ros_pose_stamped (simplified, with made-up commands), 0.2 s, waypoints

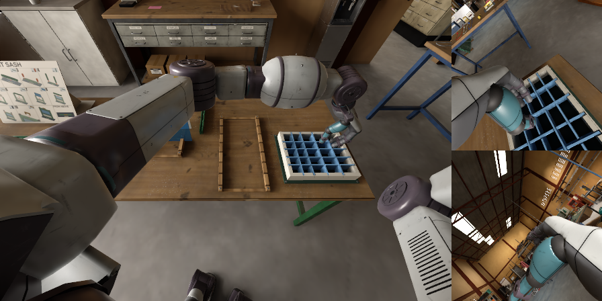R 513 -531 1575, 75 -64 15, -66 -69 30, 119, tips 21 -14 152, 30 130 154, 6 130 155. L 744 -186 893, -7 19 -98, -39 90 20, 31, tips 22 -31 153, 34 -83 154, 10 -83 154. Base. Head 24 55. Camera 184 29 1428, 52 23 -82, 41 -91 0
right_pose: {position: {x: 0.5132, y: -0.5311, z: 1.5749}, orientation: {x: 0.638, y: -0.129, z: 0.663, w: 0.370}}
right_gripper: {position: 0.1190}
right_thumb: {thumb_x: 0.0213, thumb_y: -0.0136, thumb_z: 0.1519}
right_index: {index_x: 0.0299, index_y: 0.1296, index_z: 0.1536}
right_middle: {middle_x: 0.0057, middle_y: 0.1303, middle_z: 0.1545}
left_pose: {position: {x: 0.7435, y: -0.1857, z: 0.8926}, orientation: {x: 0.199, y: -0.975, z: -0.102, w: 0.015}}
left_gripper: {position: 0.0309}
left_thumb: {thumb_x: 0.0215, thumb_y: -0.0314, thumb_z: 0.1533}
left_index: {index_x: 0.0335, index_y: -0.0826, index_z: 0.1544}
left_middle: {middle_x: 0.0096, middle_y: -0.0827, middle_z: 0.1544}
base: {forward: 0.0000, left: 0.0000, turn_left: 0.000}
head: {pan: 0.418, tilt: 0.958}

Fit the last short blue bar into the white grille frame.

right_pose: {position: {x: 0.5127, y: -0.5305, z: 1.5747}, orientation: {x: 0.638, y: -0.129, z: 0.663, w: 0.370}}
left_pose: {position: {x: 0.7354, y: -0.1553, z: 0.9336}, orientation: {x: 0.199, y: -0.974, z: -0.103, w: 0.017}}
left_gripper: {position: 0.0405}
left_thumb: {thumb_x: 0.0215, thumb_y: -0.0274, thumb_z: 0.1533}
left_index: {index_x: 0.0338, index_y: -0.0868, index_z: 0.1539}
left_middle: {middle_x: 0.0088, middle_y: -0.0878, middle_z: 0.1541}
base: {forward: -0.0002, left: 0.0000, turn_left: 0.000}
